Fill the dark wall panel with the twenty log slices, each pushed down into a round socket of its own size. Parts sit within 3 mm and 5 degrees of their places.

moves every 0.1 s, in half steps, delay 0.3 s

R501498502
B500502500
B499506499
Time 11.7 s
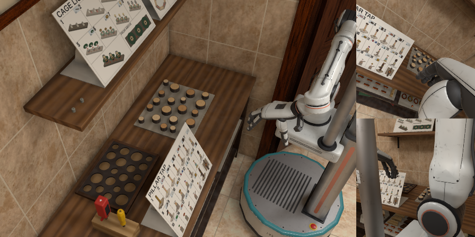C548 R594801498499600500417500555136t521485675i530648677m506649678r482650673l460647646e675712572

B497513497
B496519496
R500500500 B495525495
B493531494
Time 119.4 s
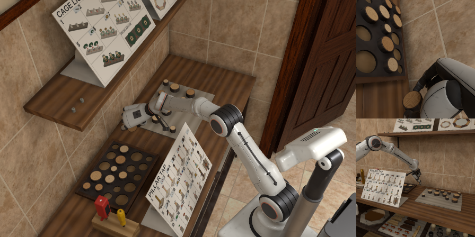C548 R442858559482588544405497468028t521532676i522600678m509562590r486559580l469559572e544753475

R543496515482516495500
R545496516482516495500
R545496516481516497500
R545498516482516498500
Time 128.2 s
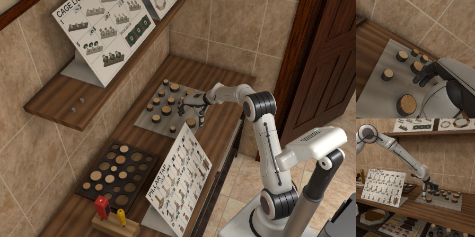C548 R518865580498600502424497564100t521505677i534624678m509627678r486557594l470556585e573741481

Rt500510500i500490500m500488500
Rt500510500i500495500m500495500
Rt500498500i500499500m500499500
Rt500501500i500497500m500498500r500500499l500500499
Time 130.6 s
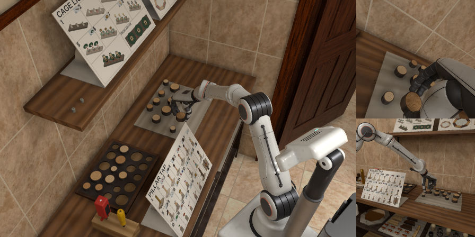C548 R500855577498600502429497571045t521531677i534597678m509598678r486557586l470557577e567738476

R401488453502508501500r499501497l500501497
R403490447500506500500
R406492442500506500500r500502498
R407496438502508501500
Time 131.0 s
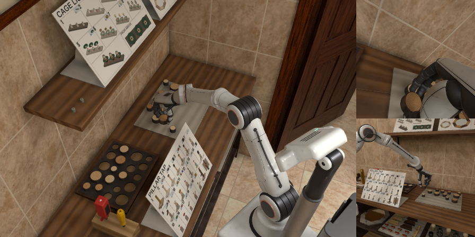C548 R475852567498600502434497575045t521531677i534597678m509598678r486558581l469559574e555739470

R411498435502510501500
R415498433502510501500
R419500431502514501500
R418502428500516500500
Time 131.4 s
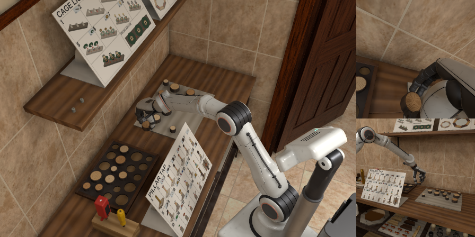C548 R454851554498600502438497579045t521531677i534597678m509598678r486560580l469559572e546741465

R419506427500518500500
R420506425502522501500
R423508422502526501500
R424510423500530500500
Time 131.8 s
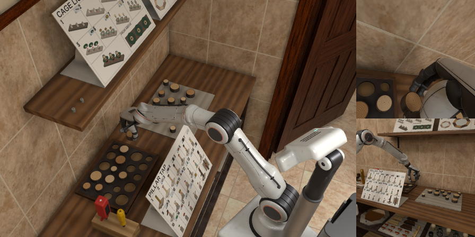C548 R438852541498600502446497584045t521531677i534597678m509598678r486560580l469559572e539743460

R428516425500534500500
R433522428501536498500
R442528439501532498500
R455532453500528500500
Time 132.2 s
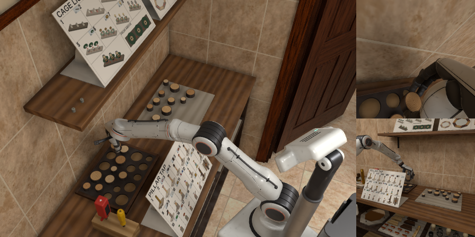C548 R419855522499600503469497595045t521531677i534597678m509598678r486560580l469559572e523755450

R476530472500522500500
R488524485500516500500
R497514493500508500500
hold
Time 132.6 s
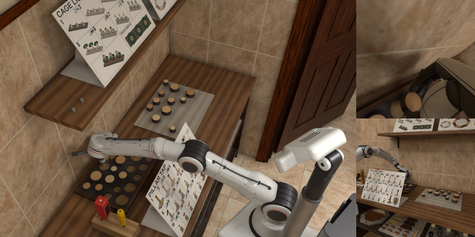C548 R409862512500600504491496600045t521531677i534597678m509598678r486560580l469559572e512773445

hold
hold
hold
hold
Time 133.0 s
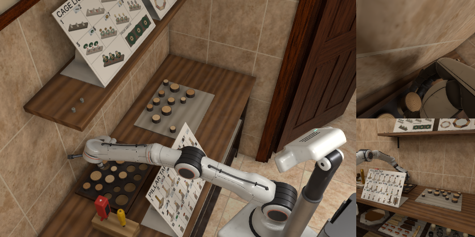C548 R408864511500600504495496600045t521531677i534597678m509598678r486560580l469559572e511777445

R503496502
R505496503
hold
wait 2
R501508498
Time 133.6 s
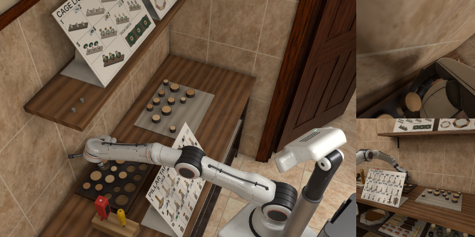C548 R408864511500600504494496600045t521531677i534597678m509598678r486560580l469559572e511777445

R501518498
R501522498
R503516499
R504514498
R503512499
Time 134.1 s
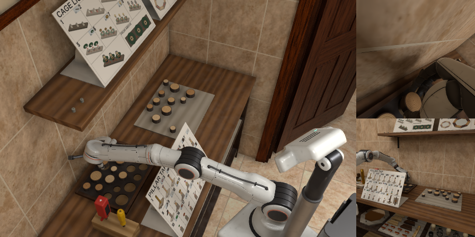C548 R408867511500600504494496600045t521531677i534597678m509598678r486560580l469559572e511778445

R503512499
R502510501
R504506501
Rt503513497r500501499
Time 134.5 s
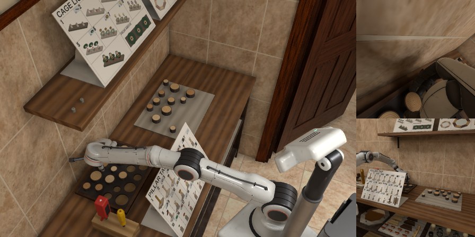C548 R408871511500600504494496600045t521531677i534597678m509598678r486560580l469559572e510780445

R503502499
hold
hold
Rt502510499i499495499m500496499
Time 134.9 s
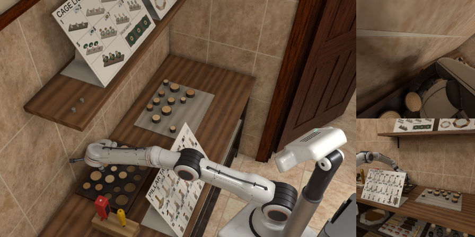C548 R408871511500600504494496600045t521531677i534597678m509598678r486560579l469559572e510780445

R503498499t501503500i500498500m500499500
Rt500499500i500501500m500501500
R503496499t500499500i500501500m500501500
Rt500498500i500502500m500502500
R503490499t500498500i500503500m500502500
R503470499t500496500i500504500m500504500
R506450502t500498500i500505500m500504500r500499502l500499502
R518446517499494502500t500501500i500505500r500496504
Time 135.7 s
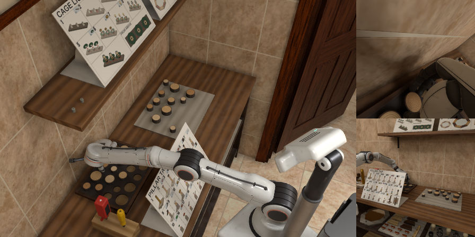C548 R408871511500600504494496600050t521529677i534599679m509600678r486561579l469559572e510781445

R535456538500488500500t500502500r500497509l501497507
R552470559500482500500i500501500r500499506l501498505
R564480574499480502500r500500504l501497505
R571488584499478502500r500500503l501498504
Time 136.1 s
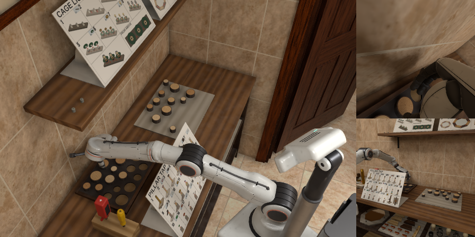C548 R410862514500600504491496600056t521527677i534605679m509604678r486558582l469558574e512774445

R571494584500478500500
R570498583500480500500r500500503
R568498582499480502500r500500503l500501502
R570496583499478502500r500500503
